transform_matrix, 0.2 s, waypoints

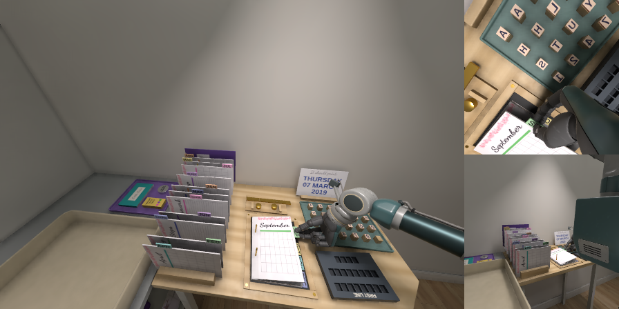R 453 -242 49, 10 84 -53, -8 -52 -85, 4, tips 14 38 124, 22 56 125, 9 57 126, -10 43 56, -22 42 51. Base. Camera 142 -4 581, 84 0 -55, 0 -100 0
matrix: 0.992 -0.085 0.098 0.453 -0.128 -0.524 0.842 -0.242 -0.020 -0.848 -0.530 0.049; gripper: 0.004; thumb: 0.014 0.038 0.124; index: 0.022 0.056 0.125; middle: 0.009 0.057 0.126; ring: -0.010 0.043 0.056; little: -0.022 0.042 0.051
base: 0.000 0.000 0.000

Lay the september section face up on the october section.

matrix: 0.992 -0.085 0.093 0.451 -0.124 -0.525 0.842 -0.257 -0.022 -0.847 -0.531 0.054; gripper: 0.015; thumb: 0.015 0.032 0.125; index: 0.022 0.061 0.126; middle: 0.008 0.062 0.125; ring: -0.010 0.042 0.060; little: -0.022 0.040 0.053
